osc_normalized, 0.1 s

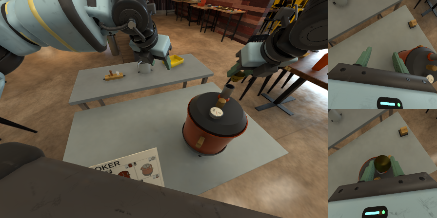R 562 -161 427, 57 11 -81, 20 -98 0, 43. L 571 112 427, 55 -15 -82, -26 -97 0, 59. Base. Head 12 49. Camera 182 16 627, 64 14 -75, 21 -98 0

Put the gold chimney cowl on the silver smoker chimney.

[-0.026, 0.020, -0.006, 0.000, 0.000, 0.000, 0.39, 0.000, 0.000, 0.000, 0.000, 0.000, 0.000, -0.08, 0.000, 0.000, 0.000, 0.000, 0.000]
